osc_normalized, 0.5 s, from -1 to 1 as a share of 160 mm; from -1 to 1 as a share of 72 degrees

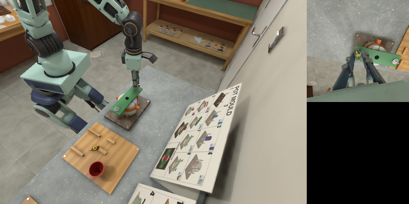R 449 -16 979, 1 0 -100, 16 -99 1, 26. Base. Camera 602 -495 1482, -8 61 -79, 98 20 6

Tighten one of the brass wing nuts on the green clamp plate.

[0.001, -0.075, 0.131, 0.000, 0.007, 0.000, 1.00, 0.000, 0.000, 0.000]
